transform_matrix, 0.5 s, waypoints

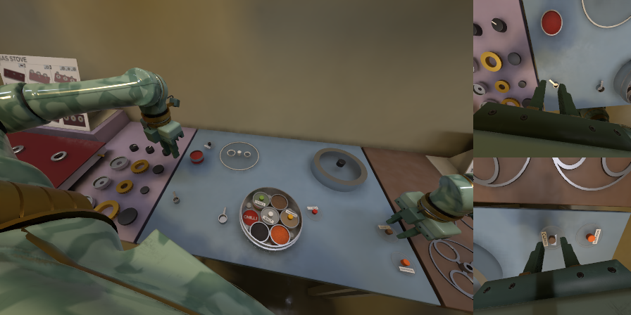R 524 -298 48, -1 0 -100, -82 -58 1, 32. L 342 409 180, -1 1 -100, 0 -100 -1, 25. Base. Camera 128 40 553, 59 34 -73, 50 -87 0
right matrix: 0.575 -0.818 -0.012 0.524 -0.818 -0.575 -0.003 -0.298 -0.005 0.012 -1.000 0.048; gripper: 0.032
left matrix: 1.000 0.003 -0.008 0.342 0.003 -1.000 0.010 0.409 -0.008 -0.010 -1.000 0.180; gripper: 0.025
base: 0.000 0.000 0.000

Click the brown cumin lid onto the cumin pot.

right matrix: 0.575 -0.818 -0.009 0.523 -0.818 -0.575 -0.003 -0.296 -0.002 0.009 -1.000 0.022
left matrix: 1.000 0.002 -0.009 0.342 0.002 -1.000 0.010 0.409 -0.008 -0.010 -1.000 0.180
